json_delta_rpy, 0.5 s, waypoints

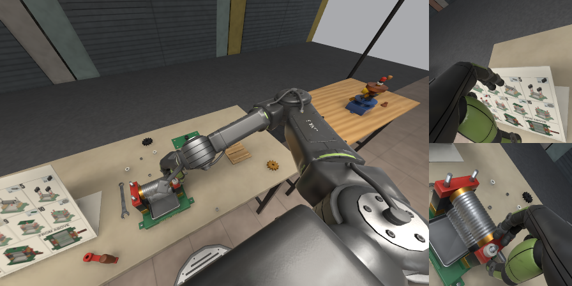R 381 -33 968, -1 3 -100, 88 48 1, 31, tips 15 24 125, 24 72 126, 6 69 125, -10 40 65, -22 39 59. L 428 326 1151, 0 0 -100, -83 -56 0, 78, tips 15 -1 124, 24 -94 127, 6 -95 125, -10 -40 66, -21 -40 59. Base. Head -28 47. Camera 92 -35 1422, 60 -32 -73, -47 -88 0

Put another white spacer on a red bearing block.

{"right": {"position": {"x": 14.0, "y": -127.1, "z": 87.2}, "rotation": {"roll": -0.5, "pitch": 0.2, "yaw": -26.2}, "grip": 0.31, "thumb": {"thumb_x": -0.2, "thumb_y": -0.3, "thumb_z": -0.7}, "index": {"index_x": -0.2, "index_y": -2.9, "index_z": 0.3}, "middle": {"middle_x": 0.0, "middle_y": 0.2, "middle_z": -0.1}, "ring": {"ring_x": -0.1, "ring_y": -0.1, "ring_z": 0.0}, "little": {"little_x": 0.2, "little_y": -0.1, "little_z": 0.0}}, "left": {"position": {"x": 120.1, "y": -94.8, "z": -24.7}, "rotation": {"roll": 0.0, "pitch": -0.1, "yaw": -2.5}, "grip": 0.40, "thumb": {"thumb_x": -0.1, "thumb_y": -18.0, "thumb_z": 0.1}, "index": {"index_x": 0.0, "index_y": 18.9, "index_z": -1.7}, "middle": {"middle_x": 0.0, "middle_y": 22.7, "middle_z": 0.1}, "ring": {"ring_x": -0.1, "ring_y": -0.2, "ring_z": -0.2}, "little": {"little_x": 0.3, "little_y": 0.0, "little_z": 0.1}}, "base": {"forward": -0.1, "left": 0.1, "turn_left": 0.0}}
